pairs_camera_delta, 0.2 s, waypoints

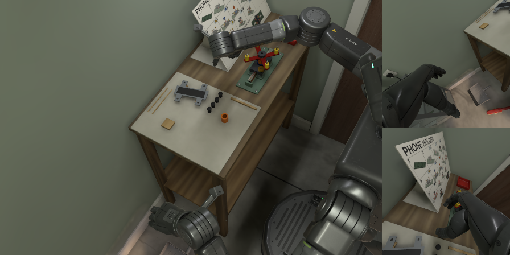R 115 -266 1290, -16 37 92, 61 -69 38, 60, tips 16 8 125, 24 83 125, 7 83 125, -10 40 65, -21 40 59. L -40 268 957, 11 54 84, 82 43 -38, 96, tips 15 12 123, 21 -106 124, 4 -106 125, -13 -107 122, -28 -104 102. Base. Camera 1926, -10 -54 -84

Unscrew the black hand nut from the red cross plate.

R: position x=+80 y=-32 z=+10 rotation rx=-5.2 ry=+15.2 rz=+10.2 grip=+2 thumb thumb_x=-1 thumb_y=+0 thumb_z=+0 index index_x=+0 index_y=+2 index_z=+0 middle middle_x=+0 middle_y=+2 middle_z=+0 ring ring_x=+0 ring_y=+0 ring_z=+0 little little_x=+0 little_y=+0 little_z=+0 | L: position x=+1 y=-1 z=-1 rotation rx=+0.0 ry=-0.1 rz=+0.1 | base forward=+0 left=+0 turn_left=+0.0
